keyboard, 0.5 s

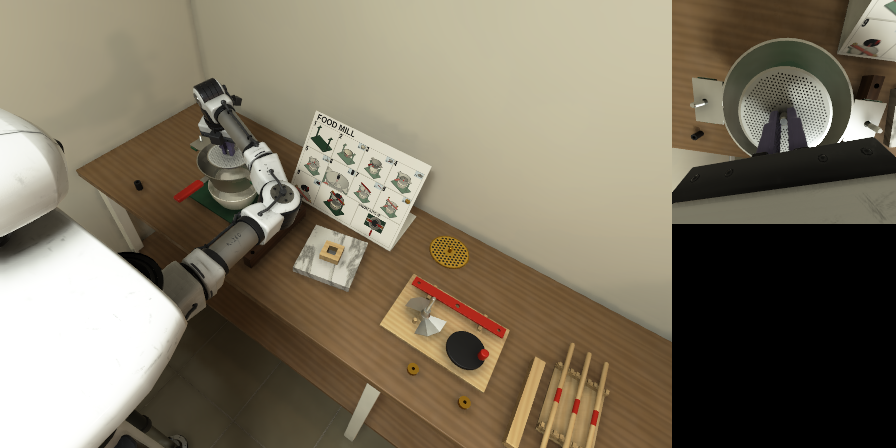R -262 792 925, 5 98 20, 97 0 -25, 11. Base. Camera 1786, 6 77 64, 100 -8 0

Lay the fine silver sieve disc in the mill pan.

> d1 f26 i1 x11
